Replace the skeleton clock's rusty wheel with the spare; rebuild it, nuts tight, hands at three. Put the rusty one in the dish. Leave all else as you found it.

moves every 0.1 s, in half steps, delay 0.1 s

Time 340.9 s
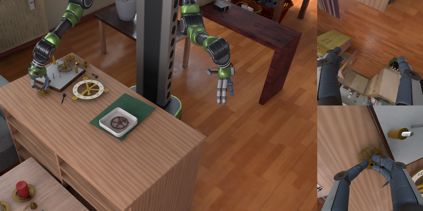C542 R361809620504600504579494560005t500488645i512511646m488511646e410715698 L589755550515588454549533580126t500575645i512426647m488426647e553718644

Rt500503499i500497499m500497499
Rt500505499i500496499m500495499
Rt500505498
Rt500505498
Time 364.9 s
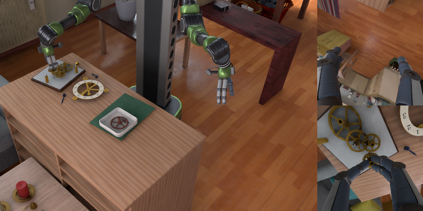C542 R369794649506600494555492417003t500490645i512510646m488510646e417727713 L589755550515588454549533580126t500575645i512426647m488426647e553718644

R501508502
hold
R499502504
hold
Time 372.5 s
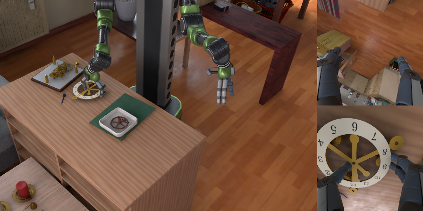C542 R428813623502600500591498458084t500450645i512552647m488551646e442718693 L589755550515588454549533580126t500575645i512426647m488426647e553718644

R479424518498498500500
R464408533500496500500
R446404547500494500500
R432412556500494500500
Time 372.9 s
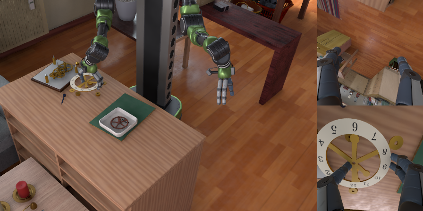C542 R424800626502600499591498460084t500450645i512552647m488551646e441725703 L589755550515588454549533580126t500575645i512426647m488426647e553718644

R417434565500492500500
R408456571500490500500
R402472578502490500500
R399480579502490500500
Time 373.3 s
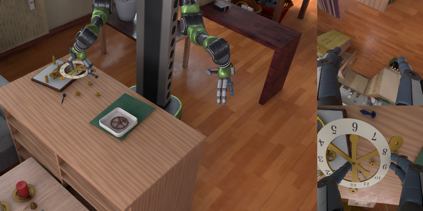C542 R409789637503600499594497465084t500450645i512552647m488551646e436732716 L589755550515588454549533580126t500575645i512426647m488426647e553718644

R399486579500490502500
R402490578500490502500
R411494572500492502500
R424500560501494502500
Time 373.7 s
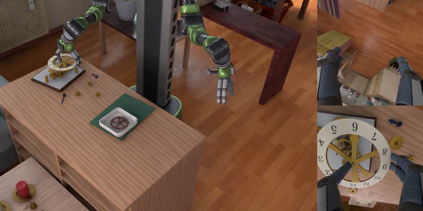C542 R391787651503600499596497471084t500450645i512552647m488551646e433736728 L589755550515588454549533580126t500575645i512426647m488426647e553718644

R450514540501496502500
R472524522
R491522510
hold
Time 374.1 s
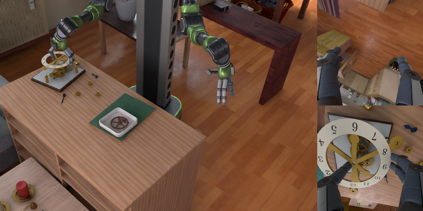C542 R383790657502600500596498473084t500450645i512552647m488551646e432738733 L589755550515588454549533580126t500575645i512426647m488426647e553718644

hold
R500498502
hold
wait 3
R500500502
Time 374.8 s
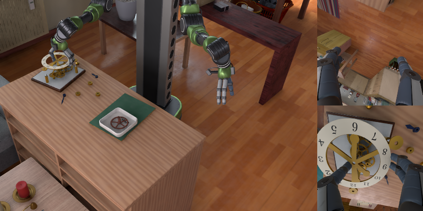C542 R383791657502600500596498473084t500450645i512552647m488551646e432738733 L589755550515588454549533580126t500575645i512426647m488426647e553718644

hold
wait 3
R500502502502498500500
R500506502502496500500
R500510502502496500500
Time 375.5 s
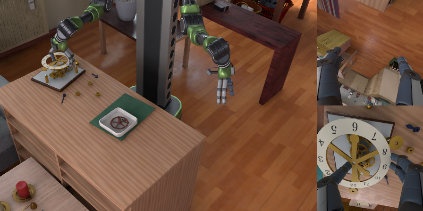C542 R383791657502600500596498473084t500450645i512552647m488551646e432738733 L589755550515588454549533580126t500575645i512426647m488426647e553718644

R500510502
R500510502
R499510504
R499512504
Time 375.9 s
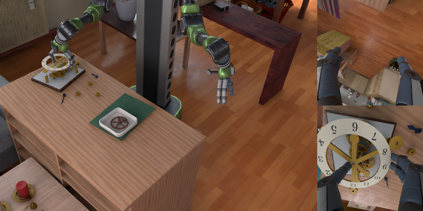C542 R383793657502600501597499475084t500450645i512552647m488551646e432738732 L589755550515588454549533580126t500575645i512426647m488426647e553718644

R499512504
R500510502
R500510502
R500510502
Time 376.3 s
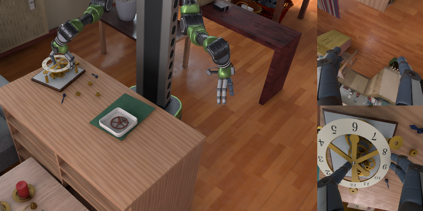C542 R383796657502600501597499475084t500450645i512552647m488551646e432738732 L589755550515588454549533580126t500575645i512426647m488426647e553718644

R500512502
R500510502
R500510502
R499510504
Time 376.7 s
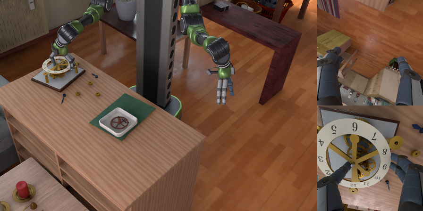C542 R383798657502600501597499475084t500450645i512552647m488551646e432738732 L589755550515588454549533580126t500575645i512426647m488426647e553718644

R499512504
R499510504
R500510502
hold
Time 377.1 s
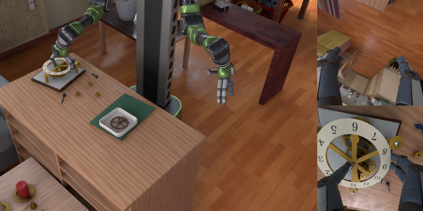C542 R383801657502600501597499475084t500450645i512552647m488551646e432738732 L589755550515588454549533580126t500575645i512426647m488426647e553718644

R500502502
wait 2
Rt500508500i500493500m500493500
Rt500501500i500500501m500500501
Rt500499500i500502500m500502500
Rt500497500i500503500m500503500
R500500502t500496500i500503500m500503500
Rt500494500i500504500m500504500
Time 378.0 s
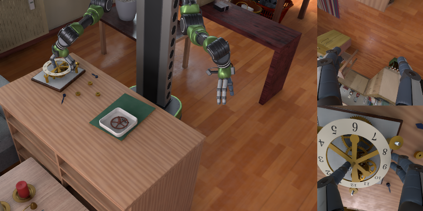C542 R383801657502600501597499475089t500448645i512554647m488553647e431738732 L589755550515588454549533580126t500575645i512426647m488426647e553718644

Rt500496500i500502500m500502500
Ri500499500
R499488504i500499500
R499470504
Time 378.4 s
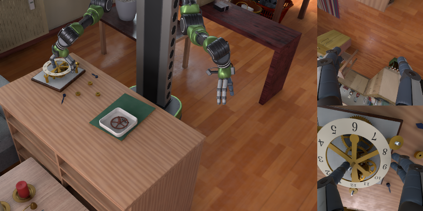C542 R383802657502600501597499475096t500443645i512557647m488556647e431738732 L589755550515588454549533580126t500575645i512426647m488426647e553718644

R501448502
R504434499500498498500
R517440490500494500500t500510501i500492500m500492500
R536462476500486500500t500513501i500489500m500488500
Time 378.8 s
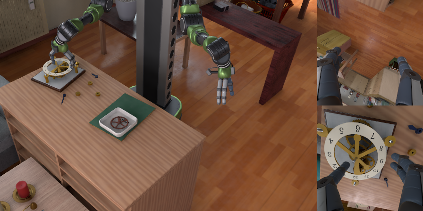C542 R383794657502600501597499475096t500443645i512556647m488556647e432738732 L589755550515588454549533580126t500575645i512426647m488426647e553718644

R561490459500476500500t500513500i500489500m500488500
R581512443500468500500t500511500i500489500m500488500
R593526435498462500500t500511500i500488500m500488500
R598530432498462500500t500512500i500488500m500488500
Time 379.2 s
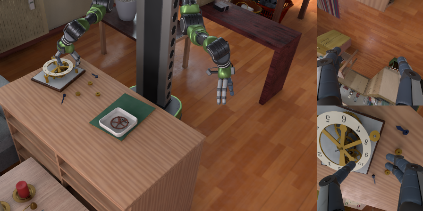C542 R395791649501600502600499490066t500458646i512542647m488541647e434737730 L589755550515588454549533580126t500575645i512426647m488426647e553718644

R598532432498462500500t500512500i500488500m500488500
R598532430498462500500t500512500i500488500m500488500
R598532430498460500500t500506500i500493500m500495500
R598534432498460500500t500505500i500494500m500495500
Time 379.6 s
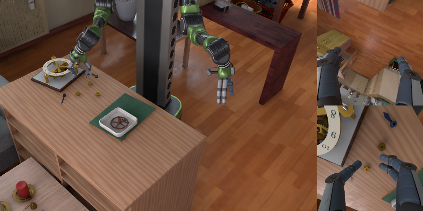C542 R412797636500600501599499515037t500473646i512528647m488527647e437736725 L589755550515588454549533580126t500575645i512426647m488426647e553718644

R595532434496462499500t500503499i500498499
R590530439496466499500t500507498i500495499m500494499
R573526449498472500500t500501500i500498500m500498500
R549526466498480500500t500499500
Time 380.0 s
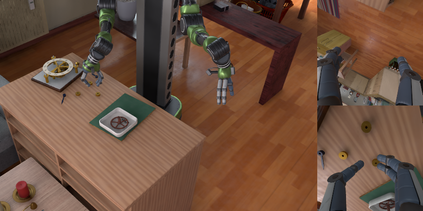C542 R428802625500600501594500535030t500477645i512524646m488523647e442733717 L589755550515588454549533580126t500575645i512426647m488426647e553718644

R526520484498488500500t500497501m500501500
R509512496
hold
hold
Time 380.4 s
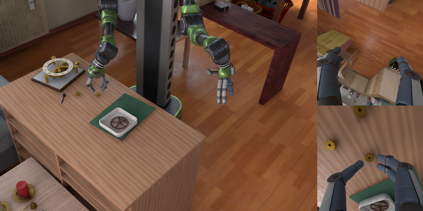C542 R435807620500600500590500544030t500476645i512523647m488523646e444731712 L589755550515588454549533580126t500575645i512426647m488426647e553718644

hold
hold
R498510501
R494522501
R494532499
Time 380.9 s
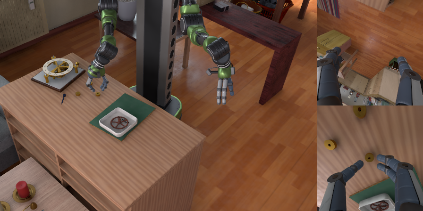C542 R435807620500600500590500544030t500476646i512523647m488523646e444731712 L589755550515588454549533580126t500575645i512426647m488426647e553718644

R496534501
R498528501
R500520502
R499512504
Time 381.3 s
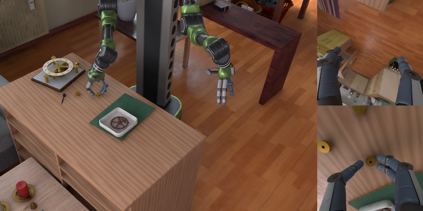C542 R434813620500600500590500543030t500476646i512523647m488523646e444729710 L589755550515588454549533580126t500575645i512426647m488426647e553718644

R499504504
hold
Rt500504500i500495500m500496500
Rt500505500
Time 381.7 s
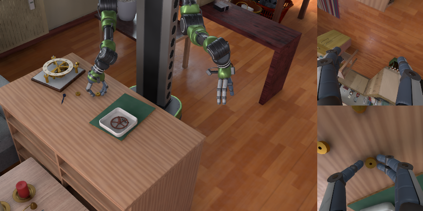C542 R434815620500600500590500544030t500476646i512523647m488523646e444729709 L589755550515588454549533580126t500575645i512426647m488426647e553718644

Rt500505500i500495500m500496500
Rt500505500i500495500m500495500
Rt500505500i500495500
Rt500503500i500495500m500499500
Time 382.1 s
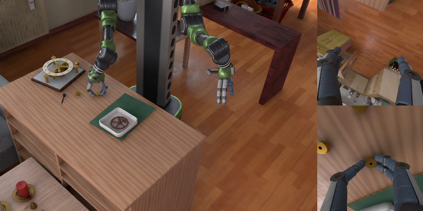C542 R434815620500600500590500543019t500481646i512517647m488518647e444729709 L589755550515588454549533580126t500575645i512426647m488426647e553718644

Rt500502499i500498499m500499499
Rt500506497i500496498m500496498
Rt500509496i500494497m500493498
Rt500507497i500495498m500494498
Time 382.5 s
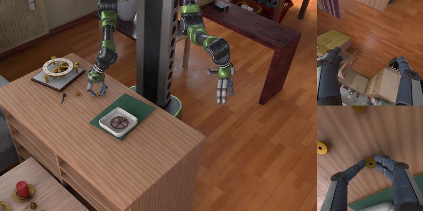C542 R434815620500600500590500543018t500482646i512516647m488518646e444729709 L589755550515588454549533580126t500575645i512426647m488426647e553718644

Rt500506498
hold
hold
R497482505
R491468512500498500500
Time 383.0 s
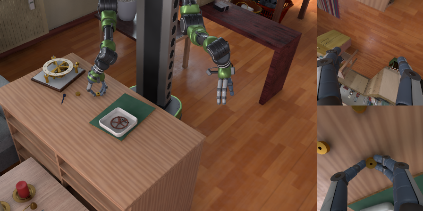C542 R434815620500600500590500544016t500483645i512516646m488517646e444729709 L589755550515588454549533580126t500575645i512426647m488426647e553718644

R474458533500490500500t500507498i500494498
R459456554500484500500
R444456573500478500500m500494498
R436454582500474500500t500508497i500493497m500493498
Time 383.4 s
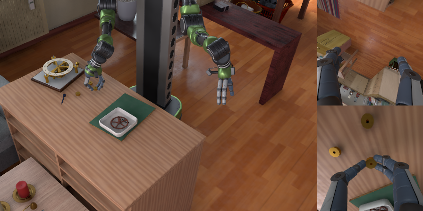C542 R429808626500600500587500549016t500483645i512516646m488517646e442733718 L589755550515588454549533580126t500575645i512426647m488426647e553718644

R433454587500472500500t500509497i500492497m500492498
R433454587500472500500
R433456587500472500500i500493498
R431456585500472500500
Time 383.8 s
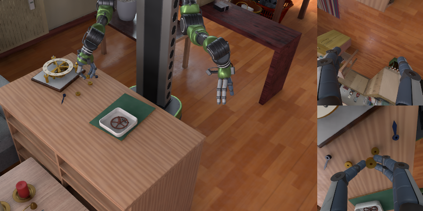C542 R417799641500600500577500563016t500483645i512516646m488517646e439739736 L589755550515588454549533580126t500575645i512426647m488426647e553718644

R431460587500472500500
R431466587500472500500
R439474578502474500500
R450482564500478500500
